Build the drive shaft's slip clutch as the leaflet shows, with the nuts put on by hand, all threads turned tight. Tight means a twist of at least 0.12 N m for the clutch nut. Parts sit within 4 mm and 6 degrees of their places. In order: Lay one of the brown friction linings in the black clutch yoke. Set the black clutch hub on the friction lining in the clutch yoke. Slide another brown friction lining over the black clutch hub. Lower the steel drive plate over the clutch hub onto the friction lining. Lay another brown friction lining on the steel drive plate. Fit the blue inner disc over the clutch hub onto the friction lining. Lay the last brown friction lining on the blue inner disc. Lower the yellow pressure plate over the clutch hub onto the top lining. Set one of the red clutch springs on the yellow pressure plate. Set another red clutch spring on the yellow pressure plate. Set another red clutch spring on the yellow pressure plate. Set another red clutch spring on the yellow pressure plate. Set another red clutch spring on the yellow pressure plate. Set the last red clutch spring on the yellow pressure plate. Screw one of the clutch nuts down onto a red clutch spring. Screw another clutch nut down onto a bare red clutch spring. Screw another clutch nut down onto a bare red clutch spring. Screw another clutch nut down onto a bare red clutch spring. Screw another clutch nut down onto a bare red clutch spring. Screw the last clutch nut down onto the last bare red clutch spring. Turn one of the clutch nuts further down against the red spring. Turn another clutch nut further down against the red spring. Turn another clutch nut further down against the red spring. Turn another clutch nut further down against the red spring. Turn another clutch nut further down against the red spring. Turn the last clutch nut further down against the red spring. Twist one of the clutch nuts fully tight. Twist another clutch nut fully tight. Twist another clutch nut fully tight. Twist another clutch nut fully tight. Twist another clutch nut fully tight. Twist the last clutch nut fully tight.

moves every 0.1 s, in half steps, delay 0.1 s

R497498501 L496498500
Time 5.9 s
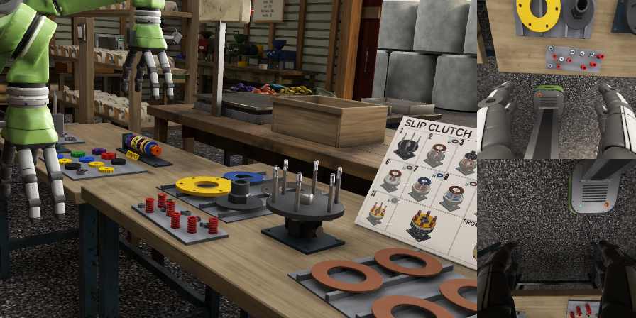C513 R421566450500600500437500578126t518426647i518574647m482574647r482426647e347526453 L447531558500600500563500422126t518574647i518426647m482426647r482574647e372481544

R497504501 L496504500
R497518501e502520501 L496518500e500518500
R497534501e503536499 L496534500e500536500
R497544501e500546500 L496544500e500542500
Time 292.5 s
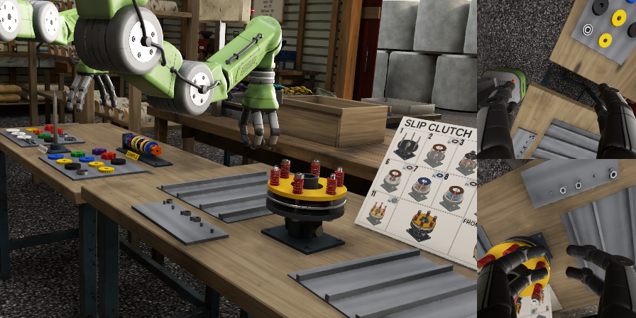C513 R510561552500600500453500588027t519478631i518522631m482521631r482479631e472522489 L392553646500600500546500589126t519574647i518426647m482426646r482574647e377495569

R448526519499412502500
R450530520500412500500
R449532521502410501500
R447534520502412501500
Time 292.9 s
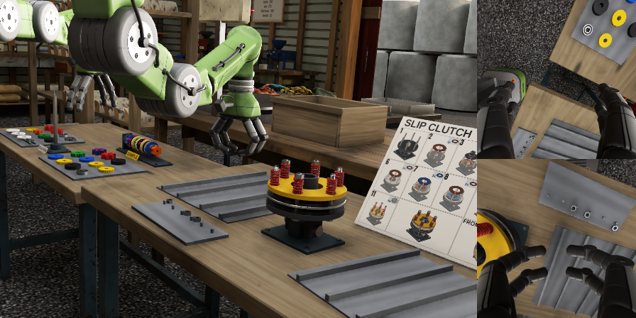C513 R499568557500600499408500539027t519478631i518522631m482521631r482479631e467523489 L392553646500600500546500589126t519574647i518426647m482426646r482574647e377495569

R448534519502412501500
R448534519500410500500
R450532520500410500500
R450532520502412501500
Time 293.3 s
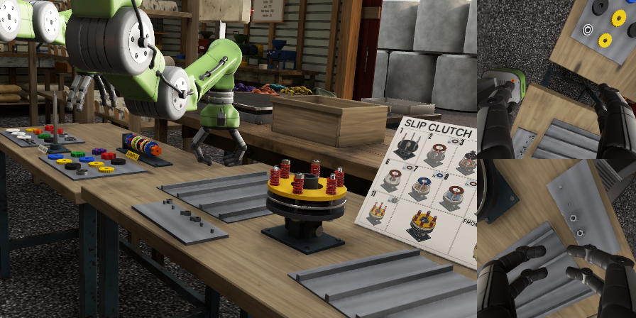C513 R487576562500600499404500473027t519478631i518522631m482521631r482479631e462525490 L392553646500600500546500589126t519574647i518426647m482426646r482574647e377495569

R450532520502412501500
R448532519502412501500
R448532519502412501500
R450534520500410500500
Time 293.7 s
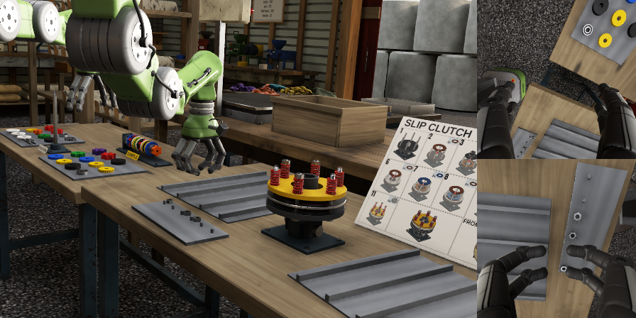C513 R476583567500600499441500419027t519478631i518522631m482521631r482479631e458525491 L392553646500600500546500589126t519574647i518426647m482426646r482574647e377495569

R450532520500410500500
R450532520502412501500
R450532520502412501500
R450532520502410501500
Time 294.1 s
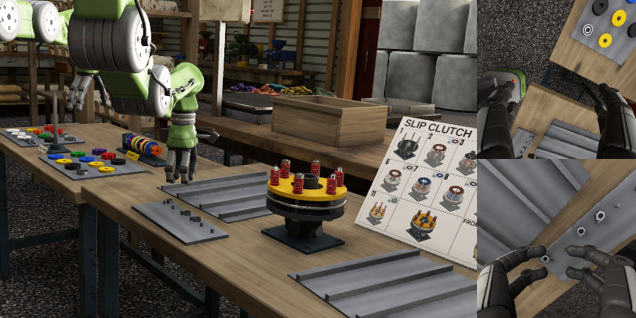C513 R465591572501600499505499400027t519478631i518522631m482521631r482479631e455524495 L392553646500600500546500589126t519574647i518426647m482426646r482574647e377495569

R451532518501414503500
R461532512501432503500
R474530508502452501500
R487518502503476499500
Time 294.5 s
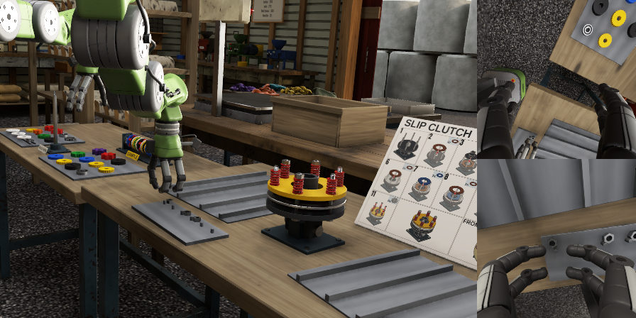C513 R456598575500600499554499416027t519478631i518522631m482521631r482479631e452523499 L392553646500600500546500589126t519574647i518426647m482426646r482574647e377495569

Re498484508
R501498498502500501500
R502498497
hold
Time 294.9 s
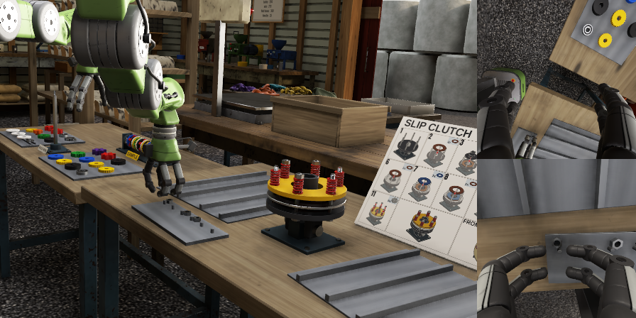C513 R456599576500600500557500418027t519478631i518522631m482521631r482479631e451522499 L392553646500600500546500589126t519574647i518426647m482426646r482574647e377495569

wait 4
R502498497
hold
hold
hold
R502516497
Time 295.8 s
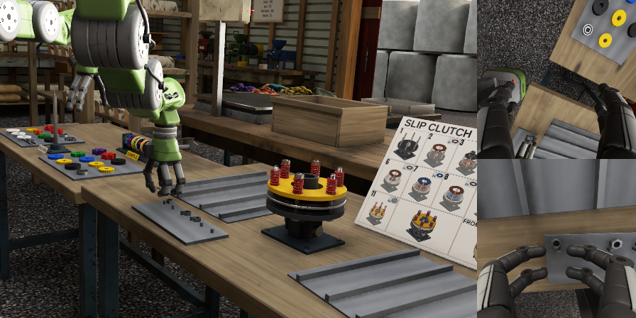C513 R456599575500600500557500418027t519478631i518522631m482521631r482479631e451522499 L392553646500600500546500589126t519574647i518426647m482426646r482574647e377495569

R502532497500502500500
R500532496
R501524498
R500514496
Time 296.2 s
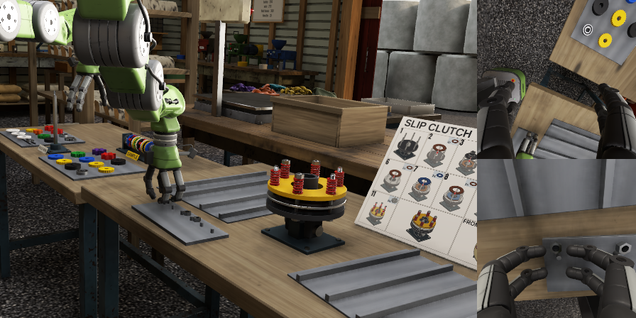C513 R456605575500600499556500417027t519478631i518522631m482521631r482479631e452523501 L392553646500600500546500589126t519574647i518426647m482426646r482574647e377495569

hold
hold
Rt500506500i500495500m500495500r500505500
hold
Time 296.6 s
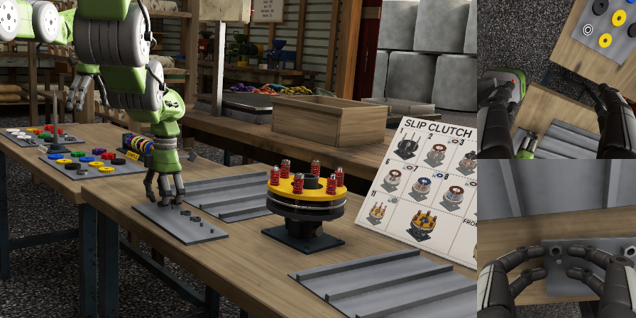C513 R456606575500600500556500417026t519480631i518521631m482521631r482479631e452523501 L392553646500600500546500589126t519574647i518426647m482426646r482574647e377495569

Ri500495500m500495500r500505500
Rt500503500i500495500m500495500r500505500
Rt500498500i500499500m500499500r500501500
Rt500505496i500488494m500488494r500512494
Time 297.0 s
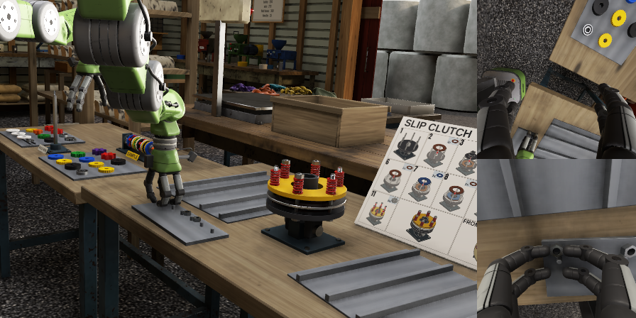C513 R456606575500600500556500417016t519484631i518516631m482515631r482485630e452523500 L392553646500600500546500589126t519574647i518426647m482426646r482574647e377495569

Rt500513491i500479486m500479486r500521486
Rt500516490i500476484m500477484r500523484
Rt500512493i500482489m500488493r500512493
Rt500510496i500485493m500492497r500508497
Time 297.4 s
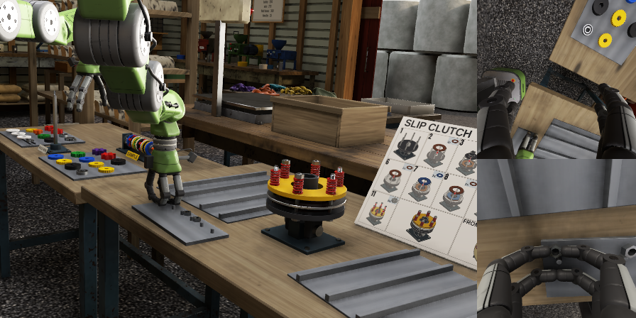C513 R456606575500600500556500417012t519486629i518513629m482507625r482493625e452523500 L392553646500600500546500589126t519574647i518426647m482426646r482574647e377495569

Rt500506499i500491497m500498501r500502501
Rt500502500i500496499m500503503r500497503
Rt499501500i500497499m500504502r500496502
R502486497
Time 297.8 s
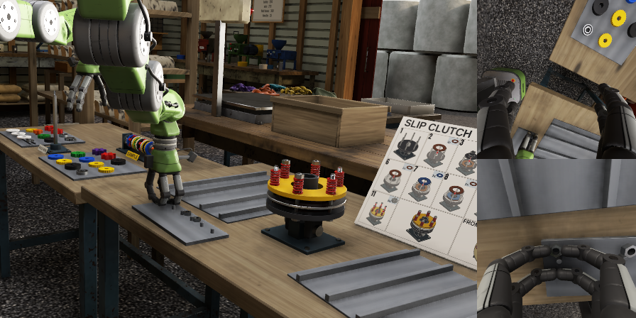C513 R456606575500600500556500417013t519485630i518514630m482508628r482492628e452523500 L392553646500600500546500589126t519574647i518426647m482426646r482574647e377495569

R506460494
R521440484t500503498i500496498
R545434466500498500500
R563436453500496500500
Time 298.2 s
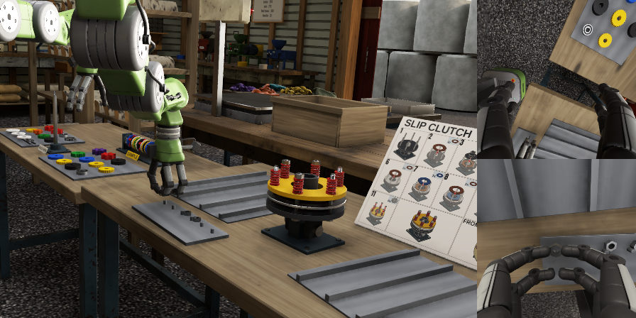C513 R461595572500600500556500417013t518485630i518514630m482510629r482490629e453524495 L392553646501600500546500589126t519574647i518426647m482426646r482574647e377495569

R572442447498494499500
R576446444498494499500
R577446445498496499500
R576446447498496499500
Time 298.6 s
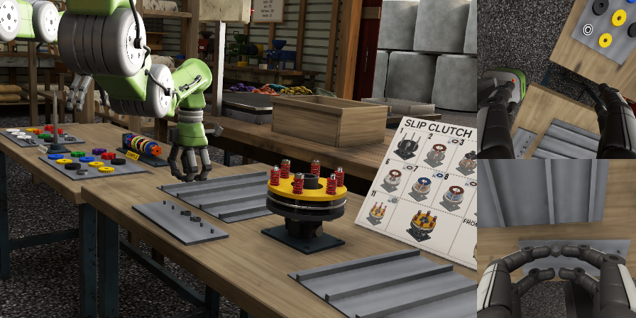C513 R477583561500600501559501420013t518485630i518514630m482510629r482490629e458523485 L392553646500600500546500589126t519574647i518426647m482426646r482574647e377495569

R575446446498494499500
R576448444497494501500
R576446444497496501500
R577448445498496499500
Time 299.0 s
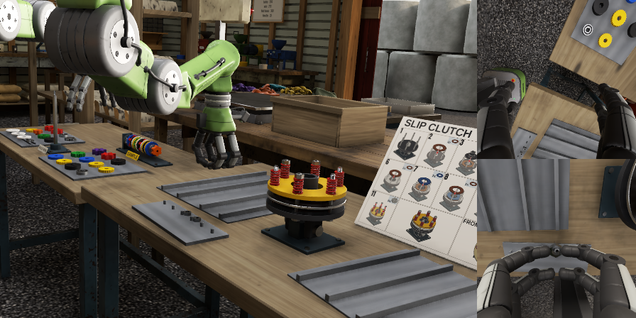C513 R493572550500600500562501422013t518485630i518514630m482510629r482490629e462520479 L392553646501600500546500589126t519574647i518426647m482426646r482574647e377495569

R578450443498494499500
R579458442498494499500
R582466441498494499500
R585478440498494499500
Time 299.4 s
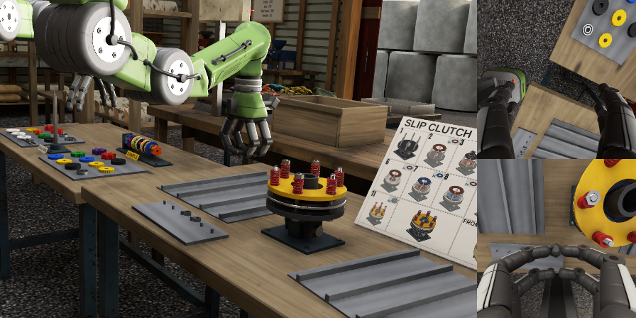C513 R510563538500600500566500425013t518485630i518514630m482510629r482490629e467515476 L392553646500600500546500589126t519574647i518426647m482426646r482574647e377495569

R586488438500496500500
R587496437500496500500
R586498438498494499500
R584500437498494499500
